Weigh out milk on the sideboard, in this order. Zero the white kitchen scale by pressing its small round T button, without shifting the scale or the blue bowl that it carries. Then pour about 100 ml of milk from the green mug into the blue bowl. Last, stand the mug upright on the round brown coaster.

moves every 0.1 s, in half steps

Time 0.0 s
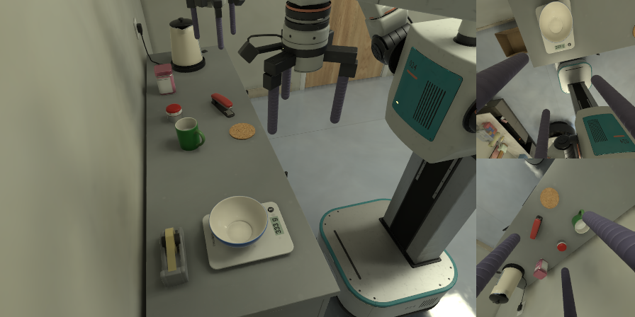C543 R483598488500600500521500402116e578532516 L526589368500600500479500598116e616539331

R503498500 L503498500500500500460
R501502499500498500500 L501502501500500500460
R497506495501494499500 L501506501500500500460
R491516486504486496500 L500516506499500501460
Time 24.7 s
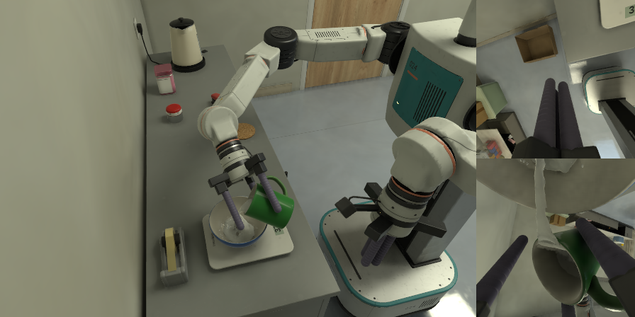C543 R510651357539554425525572565091e532607491 L558646327482597484481512597008e657584291

R502494504500500492500
R502494504498500490500
R502496504497500492500
R503496503497500492500
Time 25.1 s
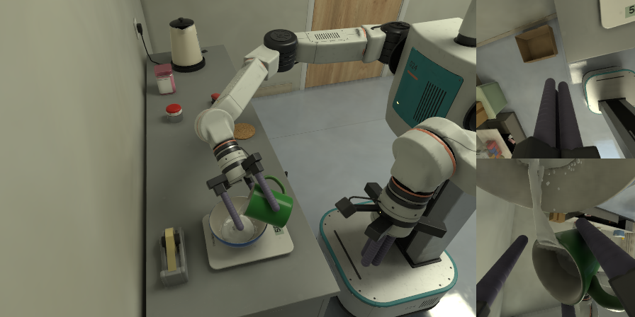C543 R510651357543550425530571564091e532610490 L558646327482597484481512597008e657584291

R501494501498500490500
R501494501497500489500
R503494503498500490500
R502494504498500493500
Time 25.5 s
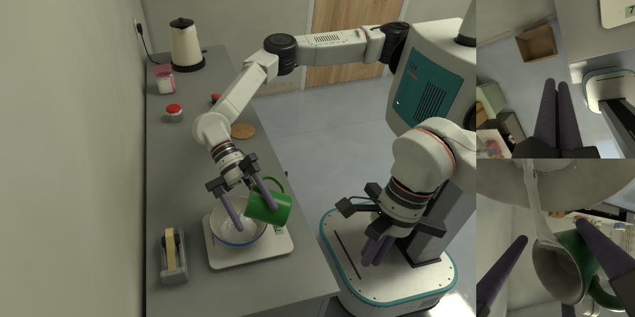C543 R510651357546545424535570563091e532612489 L558646327482597484481512597008e657584291

R502494504499500499500
R503498503502500507500
R503500503507500517500
R506500503507500525500
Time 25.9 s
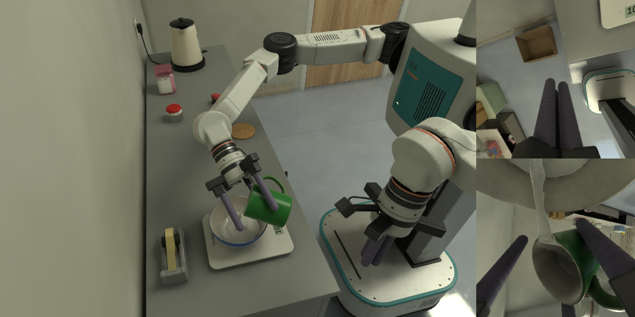C543 R510651357544549425531570564091e532610490 L558646327482597484481512597008e657584291

R504498504507500531500e502454507
R502496504509500532500
R502492504507500531500
R502492504506500527500
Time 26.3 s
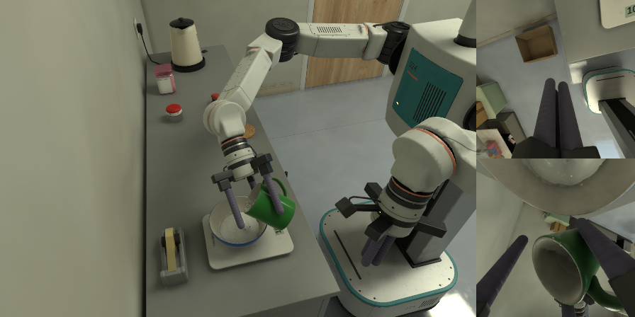C543 R510651357532561427516572567091e533600492 L558646327482597484481512597008e657584291

R500492503505500521500
R500494503503500511500
R503496503
hold
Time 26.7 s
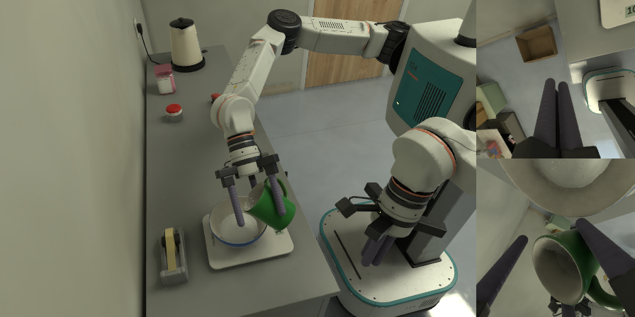C543 R510651357524567429507572570091e533596493 L558646327482597484481512597008e657584291

hold
hold
hold
hold
